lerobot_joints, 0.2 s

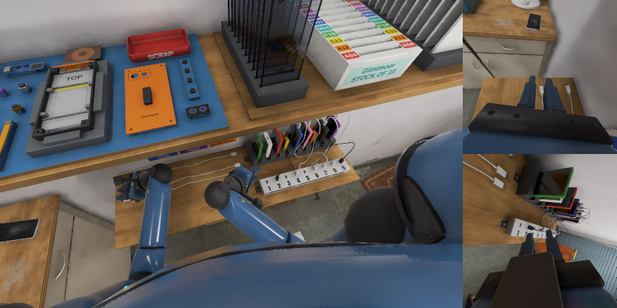R joints -41 -11 123 -57 -111 -22, 377 -189 175, 40 -68 -61, 45 -43 78, 26. L joints -15 1 98 -55 -99 -95, 461 302 112, 14 80 -58, 98 -18 -2, 20. Torso joints 819. Base. Camera 95 -19 839, 50 -14 -86, -27 -96 0
{"right_j1.pos": -40.7, "right_j2.pos": -11.3, "right_j3.pos": 122.8, "right_j4.pos": -56.5, "right_j5.pos": -110.8, "right_j6.pos": -21.5, "right_grip.pos": 27, "left_j1.pos": -14.8, "left_j2.pos": 0.9, "left_j3.pos": 97.7, "left_j4.pos": -55.3, "left_j5.pos": -98.9, "left_j6.pos": -95.5, "left_grip.pos": 21, "t1.pos": 818.7, "forward.pos": 0.0, "left.pos": 0.0, "turn_left.pos": 0.0}

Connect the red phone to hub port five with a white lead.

{"right_j1.pos": -41.3, "right_j2.pos": -8.1, "right_j3.pos": 116.9, "right_j4.pos": -56.5, "right_j5.pos": -110.7, "right_j6.pos": -38.7, "right_grip.pos": 27, "left_j1.pos": -13.6, "left_j2.pos": 2.1, "left_j3.pos": 94.4, "left_j4.pos": -56.1, "left_j5.pos": -98.7, "left_j6.pos": -93.0, "left_grip.pos": 21, "t1.pos": 818.7, "forward.pos": 0.0, "left.pos": -0.1, "turn_left.pos": 0.0}
